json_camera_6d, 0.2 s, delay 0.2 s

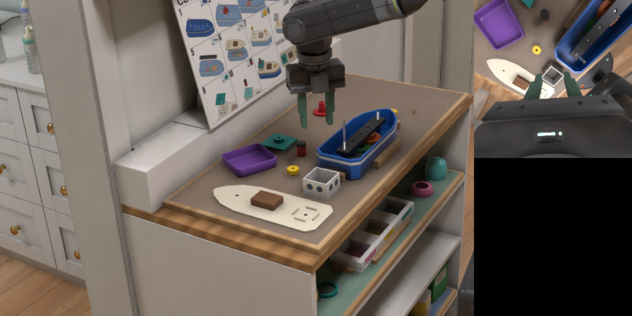R 163 -78 1617, 8 88 46, 98 -14 11, 42. Base. Camera 857, -8 -88 -47
{"arm": {"position": [0.163, -0.078, 1.617], "rotation": [-0.159, -0.448, 0.880, 0.984, -0.141, 0.106], "gripper": 0.042}, "base": [0.000, 0.000, 0.000]}

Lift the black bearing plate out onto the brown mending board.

{"arm": {"position": [0.236, -0.112, 1.678], "rotation": [0.314, -0.463, 0.829, 0.946, 0.082, -0.312], "gripper": 0.042}, "base": [0.000, 0.000, 0.000]}
